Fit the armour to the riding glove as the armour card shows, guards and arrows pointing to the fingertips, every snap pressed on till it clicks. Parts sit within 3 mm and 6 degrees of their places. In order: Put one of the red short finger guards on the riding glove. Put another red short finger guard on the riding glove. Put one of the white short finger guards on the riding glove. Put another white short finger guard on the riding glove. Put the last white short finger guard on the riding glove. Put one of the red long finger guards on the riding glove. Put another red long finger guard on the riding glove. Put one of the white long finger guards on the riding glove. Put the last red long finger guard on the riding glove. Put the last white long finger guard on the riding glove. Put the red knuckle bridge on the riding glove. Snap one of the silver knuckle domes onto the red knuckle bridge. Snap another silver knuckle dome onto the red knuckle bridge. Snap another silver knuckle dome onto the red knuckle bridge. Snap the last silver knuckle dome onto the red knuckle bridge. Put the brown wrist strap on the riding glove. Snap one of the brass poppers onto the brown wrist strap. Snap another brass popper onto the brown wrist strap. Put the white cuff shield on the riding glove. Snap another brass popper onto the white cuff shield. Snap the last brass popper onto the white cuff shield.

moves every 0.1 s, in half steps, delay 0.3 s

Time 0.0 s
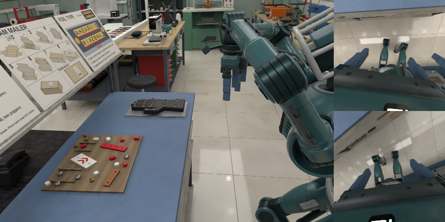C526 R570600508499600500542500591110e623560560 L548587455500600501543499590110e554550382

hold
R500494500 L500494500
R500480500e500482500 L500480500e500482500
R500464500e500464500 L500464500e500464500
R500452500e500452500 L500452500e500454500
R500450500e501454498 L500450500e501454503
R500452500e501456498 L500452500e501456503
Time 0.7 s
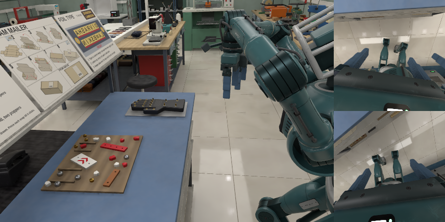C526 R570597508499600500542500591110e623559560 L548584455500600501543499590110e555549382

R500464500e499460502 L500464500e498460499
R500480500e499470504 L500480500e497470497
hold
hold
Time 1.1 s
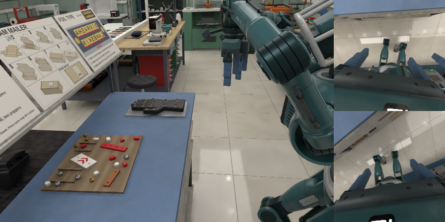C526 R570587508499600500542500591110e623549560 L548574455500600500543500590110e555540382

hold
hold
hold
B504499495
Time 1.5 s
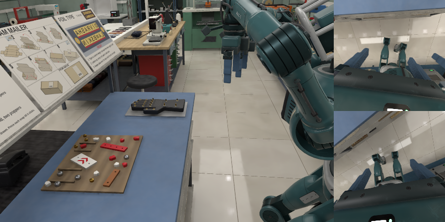C526 R570586508499600500542500591110e623546560 L548572455500600500543500590110e554536382

B512498485
B522495472
B532493459
B541490448
B548488438
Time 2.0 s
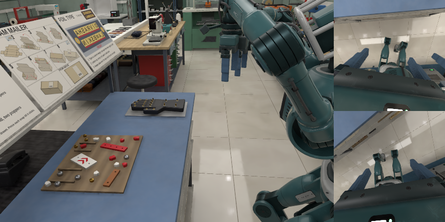C526 R570586511499600500545500589110e623546561 L546572459500600501545499589110e552536384

B554486431
B557485425
B560485422
B561484420
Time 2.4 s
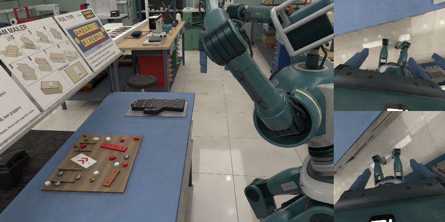C526 R566586533499600500559500581110e627546573 L534572485500600501559499581110e531536407

B561484421
B558485425
B553486431
B547488439
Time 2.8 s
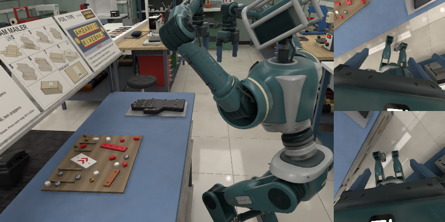C526 R568586564499600500575500566110e635546589 L525572524500600500576499565110e505536449

B540490448
B532493459
B522495472
B511498484
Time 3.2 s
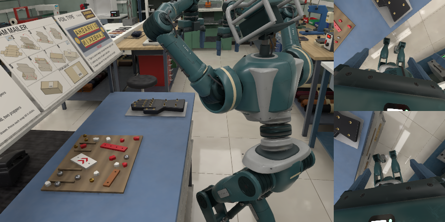C526 R575586590499600500587501550110e646546601 L526572559500600500587500550110e490536491

hold
hold
hold
hold
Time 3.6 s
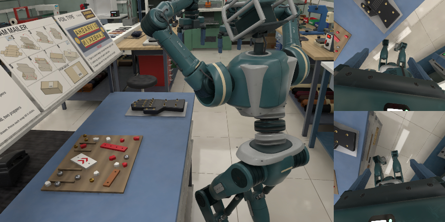C526 R579586599499600500590501543110e652546606 L528572572500600500590500543110e487536511

hold
R511500504
R525500508
R546500515
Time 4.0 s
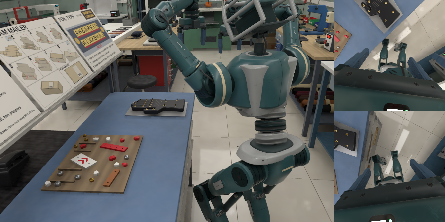C526 R579586598499600500590500543110e652546606 L528572571500600500590500543110e486536510

R564500523
R579500527e574528492
R589500530e580532487
R591498531e578538485
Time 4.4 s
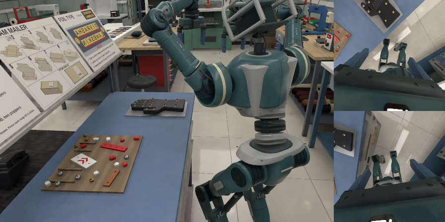C526 R585586601499600500590500544110e657548606 L527572571500600500590499543110e486536510

R591500531e572544485
R591500531e566546483
R591500529e563546480
R584498527e555542480
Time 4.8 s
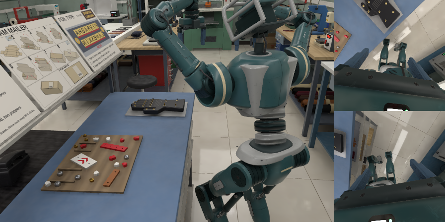C526 R604586607499600500590501543110e673555604 L528572571500600500590499543110e486536510

R572500525e546530475
R553500519e533514475
R534500511e522502478
R517498505e511498487
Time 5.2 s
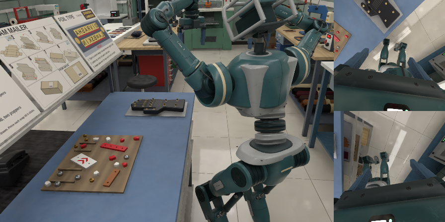C526 R622586613499600500590501544110e687565600 L528572571500600500590499543110e486536510

hold
hold
R500500500
hold
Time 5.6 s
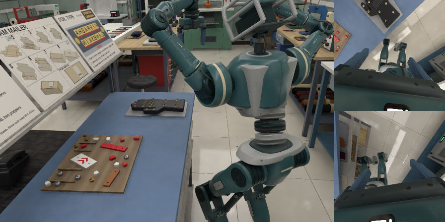C526 R628586615499600500590501543110e692566596 L527572571500600500590499543110e486536511

L498500499
L493502502501502496500
L486506504501504492500e478518503
L479510506501504490500e467528506
L470514507502504488500e459538504
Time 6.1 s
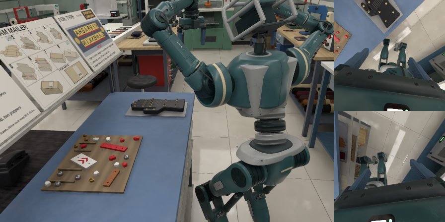C526 R628586615499600500590500543110e692566596 L527572571500600500590499543110e486536510

L462518509503504484500e454550500
L453522510506504481500e447562496
L443528509507502479500e444570491
L433534506507500477500e443580482
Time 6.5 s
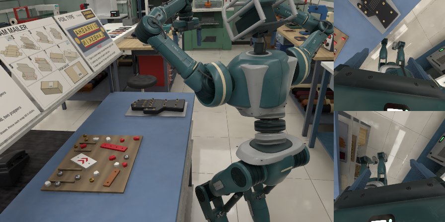C526 R628586615499600501590500543110e692566596 L523574572507600501591493540110e480541511

L422542502507498477500e445588474
L411550497509492480500e449594463
L402558490508488482500e457596451
L396566477507484483500e467594439
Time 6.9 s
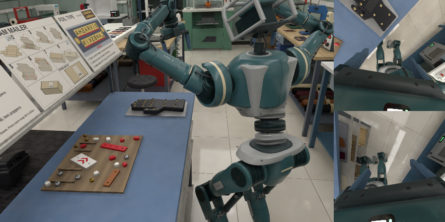C526 R628586615499600500590501543110e692566596 L510581574524597507589475538110e469556509

L391572465506480487500e477590426
R500500500 L388576450504476493500e489580417
L389576433501472498500e500572408
L391574419497470501500e511554405
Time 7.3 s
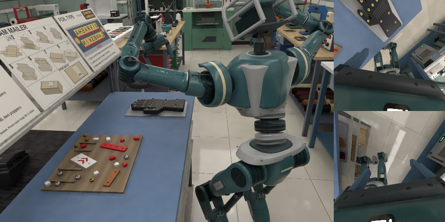C526 R628586615499600500590501543110e692566596 L489593571536592515581461544110e460576499

L394570405494470506500e521536402
L404562394491472510500
L413550384487472515500
Re500500500 L422538381484474516500e539496416
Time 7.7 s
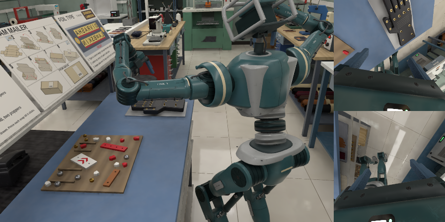C526 R628586615499600500590501543110e692566596 L465609557534591523569459559110e459591480

L433524382482476517500e542480427
L441514383479478521500e545468432
L453502391479482519500e540468446
L465494407480486517500e537466457
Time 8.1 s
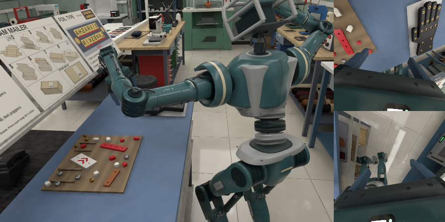C526 R628586615499600500590500543110e692566596 L449618536523595521561469573110e467594461

L472488422483488515500e531468468
L478486436486492512500e527472475
L485488453489494509500e521480481
L489492469492496506500e511486491
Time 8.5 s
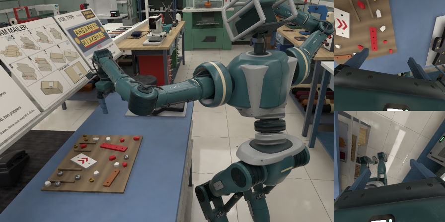C526 R628586615499600500590500543110e692566596 L438619512506600507552490585110e475587449

L495494484
L499498496497498501500
hold
hold
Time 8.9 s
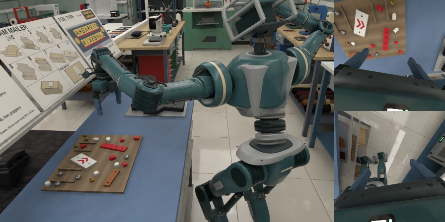C526 R628586615499600501590500543110e692566596 L435617503500600501549499587110e480582445

hold
L501510503500500500460
L506524508500500500460
L510544514500498500460
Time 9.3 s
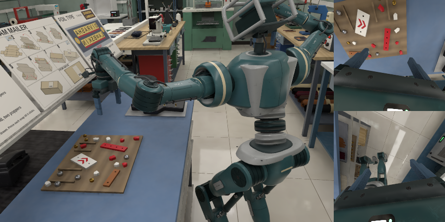C526 R628586615499600500590500543110e692566596 L435617502500600500548500588110e480582445

L513560519500498500460
L516574522500496500460
L518582523502496501460
L516586522502496501460
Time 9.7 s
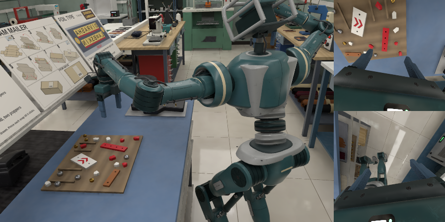C526 R628586615499600500590500543110e692566596 L437623505500600500548500588084e480582445

L513584519500498500467
L510578514500498500500
L508568509
L505550506502498501500
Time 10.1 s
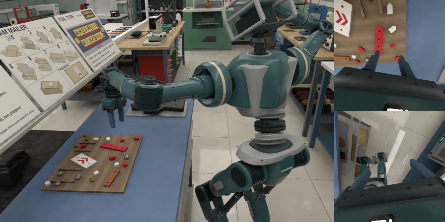C526 R628586615499600500590500543110e692566596 L440641509500600500545500589048e480582445

L501536503500498500500
L500520500500498500500
L500510500
hold
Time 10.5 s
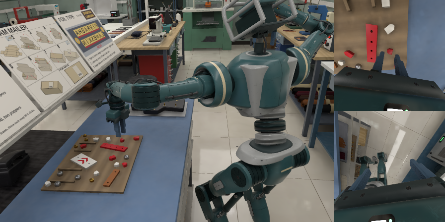C526 R628586615499600500590500543110e692566596 L441654511500600500544500590028e478583447

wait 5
L501500498
hold
hold
hold
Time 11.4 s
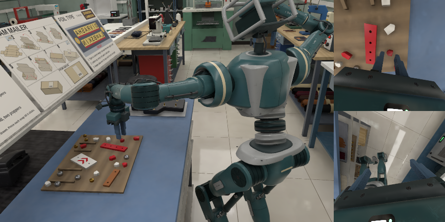C526 R628586615499600500590500543110e692566596 L441656511500600500544500590028e478583447

L500502500
L499506502500498500500
L499510502500496500500
L500512500
L500512500
L500512500
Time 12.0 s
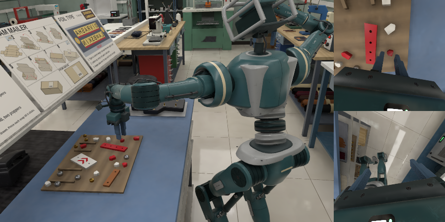C526 R628586615499600500590500543110e692566596 L442656511500600500543500590028e478583447

L500512500
L500512500
L500512500
L500512500
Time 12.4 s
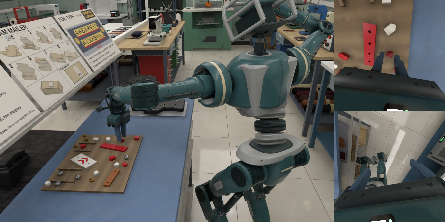C526 R628586615499600500590500543110e692566596 L442659511500600500542500591028e477583448

L500512500
L500512500
L500510500
L500500500
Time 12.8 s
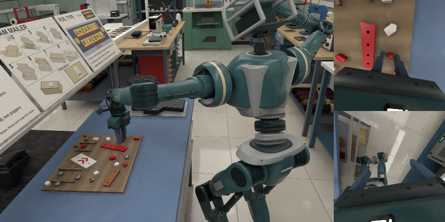C526 R628586615499600500590500543110e692566596 L442661511500600500542500591028e477583448

hold
hold
hold
hold
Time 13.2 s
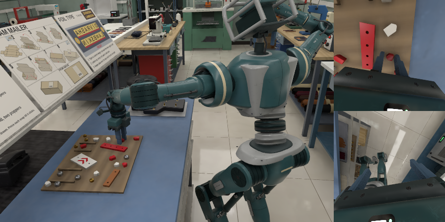C526 R628586615499600501590500543110e692566596 L442662511500600500542500591028e477583449

hold
L501498498
L501496498500500500480
hold
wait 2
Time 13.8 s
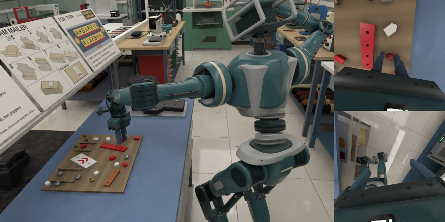C526 R628586615499600500590500543110e692566596 L442662511500600500542500591028e477583449

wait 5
L501500503
hold
hold
hold
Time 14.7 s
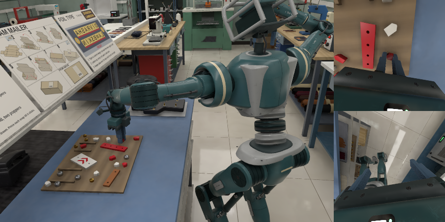C526 R628586615499600500590500543110e692566596 L442662511500600500542500591017e477583448

L500486500
L499470502500502500500
L501450517500510500500
L502440539500518500500
L504450573500528500500
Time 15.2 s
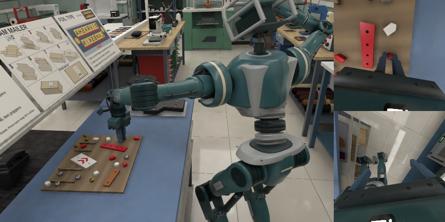C526 R628586615499600500590500543110e692566596 L442661511500600500542500591017e477583448

L505470598500536500500
L505488611500538500500
L506496613500538500500
L507500616500538500500
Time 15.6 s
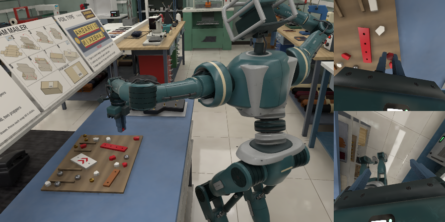C526 R628586615499600501590500543110e692566596 L442650519500600501553500585017e474585451

L507500616500538500500
L505502615500538500500
L505500615500538500500e479538613
L507500616500538500500e488526611
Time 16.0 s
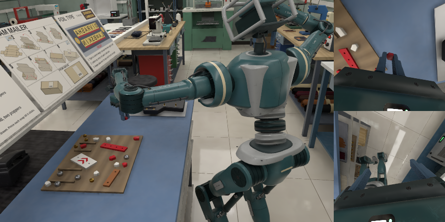C526 R628586615499600501590500543110e692566596 L444648542500600500574500567017e463595470

L507500616501538503500
L506500613501538503500
L507500611500540500500
L505500602500538500500
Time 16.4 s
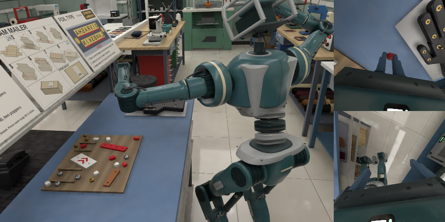C526 R628586615499600501590500543110e692566596 L445648567501600500590499544017e458604493

L505502590502538501500
L503502570502538501500
L502504553502538501500
L501506536502530501500
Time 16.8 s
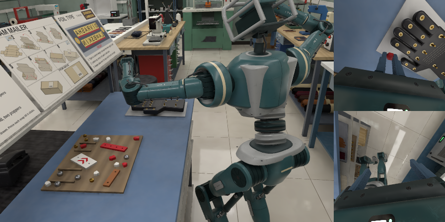C526 R628586615499600501590500543110e692566596 L446648590501600499598500517017e460606517

L500510521500522500500
L499510508500512500500
L499508502
hold
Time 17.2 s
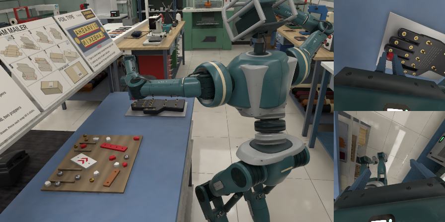C526 R628586615499600501590500543110e692566596 L447648602500600500600500492017e464606529

L500502500500500500500
L500502500
hold
hold
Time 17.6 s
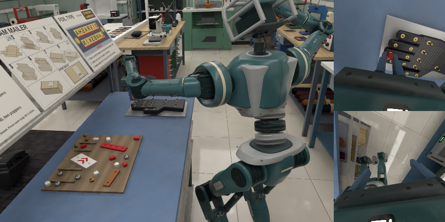C526 R628586615499600500590500543110e692566596 L447650603500600500599500486017e465606530

hold
L503500499
L503502497500502500500
L504504495
L504504495500502500500
L503506497
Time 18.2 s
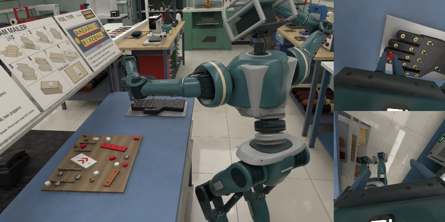C526 R628586615499600500590500543110e692566596 L447650603500600500599500486017e465606530

L503506499
L500510500
L500512500
L500512500
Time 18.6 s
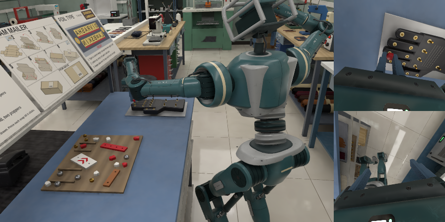C526 R628586615499600500590500543110e692566596 L448651602500600500599500485017e464607529

L500512500
L500508500
L500506500
hold
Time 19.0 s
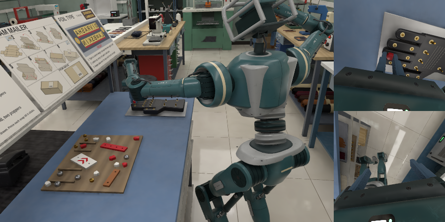C526 R628586615499600500590500543110e692566596 L448653602500600500599500485017e464608529

hold
L500512500
L500520500
L500526500
L500530500
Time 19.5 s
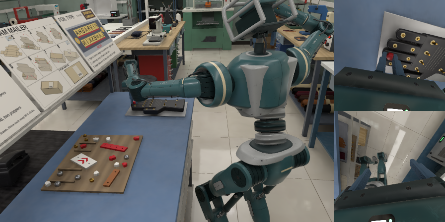C526 R628586615499600501590500543110e692566596 L448655602500600500599500485017e464608529

L500530500
L500526500
L500512500
L500498500
L500496500
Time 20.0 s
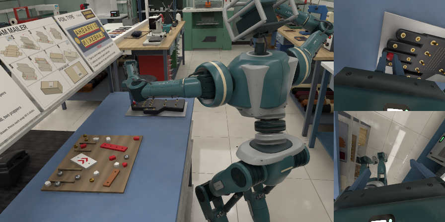C526 R629586615499600501590501544110e692566596 L448655602500600501599500485017e464609529

hold
hold
hold
L500496500500500500510
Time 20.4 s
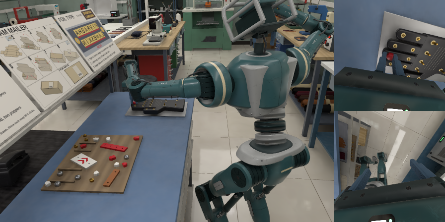C526 R628586615499600500590500543110e692566596 L448655602500600500599500485017e464609529

L500496500500500500506
hold
hold
L502498501
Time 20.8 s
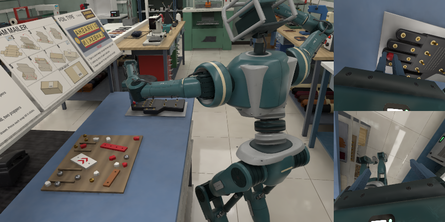C526 R628586615499600500590500543110e692566596 L448655602500600500599500485021e464609529

L502486501
L502474494500502500500
L501472469500506500500e484484470
L499476437500510500505
L500484408500516500500
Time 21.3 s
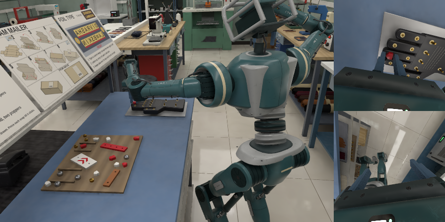C526 R628586615499600500590500543110e692566596 L448653602500600500599500485023e464608529

L503492392500522500500
L503498379498524499500
L503500371498522499500
L502500368499522497500
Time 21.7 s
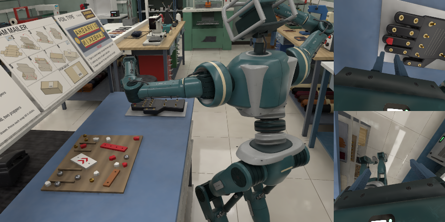C526 R628586615499600500590500543110e692566596 L448648590500600501597500478028e460606517

L503502367499524497500
L504500369499524497500
L504500367499522497500
L503500367501522498500
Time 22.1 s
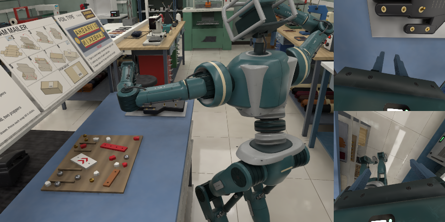C526 R628586615499600500590501543110e692566596 L449648564499600500593501462028e458603490

L503500367500524500500e564442384
L504500369498524499500e573448395
L504500369499522497500
L504500369499522497500
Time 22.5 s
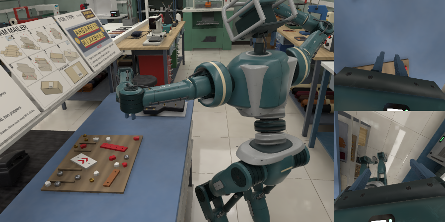C526 R628586615499600500590501543110e692566596 L449648537500600501585500447028e466591463

L504500369500522500500
L504500369500522500500
L503498371501522498500e595484444
L503500377501524498500e588496454
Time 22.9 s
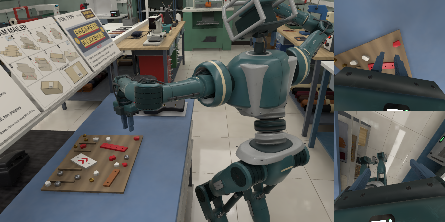C526 R628586615499600500590500543110e692566596 L450648509500600500575500434028e483581442

L504504388498524499500e577502464
L502514406498522499500e556502476
L503526425498522499500
L501532456498518499500
